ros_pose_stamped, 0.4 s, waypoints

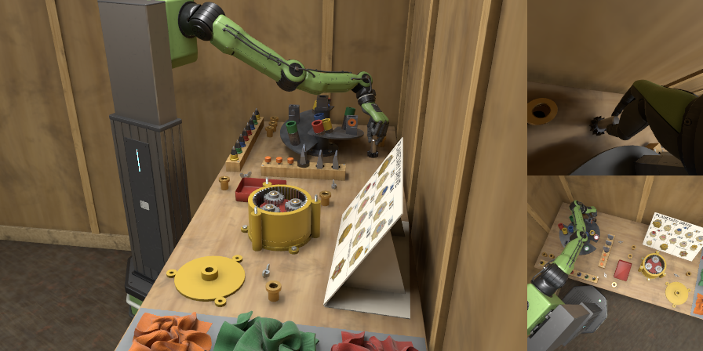R 381 -677 65, -22 6 -97, -26 -97 0, 6, tips 15 31 124, 16 60 125, 7 44 65, -10 42 57. Base. Camera -1286 -1365 782, 73 53 -44, 57 -82 -2
pose: {position: {x: 0.3808, y: -0.6774, z: 0.0651}, orientation: {x: -0.985, y: 0.130, z: 0.113, w: 0.015}}
gripper: {position: 0.0063}
thumb: {thumb_x: 0.0152, thumb_y: 0.0308, thumb_z: 0.1242}
index: {index_x: 0.0155, index_y: 0.0602, index_z: 0.1252}
middle: {middle_x: 0.0068, middle_y: 0.0441, middle_z: 0.0654}
ring: {ring_x: -0.0104, ring_y: 0.0419, ring_z: 0.0572}
base: {forward: 0.0000, left: 0.0000, turn_left: 0.000}

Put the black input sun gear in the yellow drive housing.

pose: {position: {x: 0.3889, y: -0.6762, z: 0.1063}, orientation: {x: -0.980, y: 0.160, z: 0.112, w: 0.019}}
gripper: {position: 0.0000}
thumb: {thumb_x: 0.0162, thumb_y: 0.0476, thumb_z: 0.1189}
index: {index_x: 0.0180, index_y: 0.0451, index_z: 0.1196}
middle: {middle_x: 0.0069, middle_y: 0.0451, middle_z: 0.0629}
ring: {ring_x: -0.0104, ring_y: 0.0436, ring_z: 0.0554}
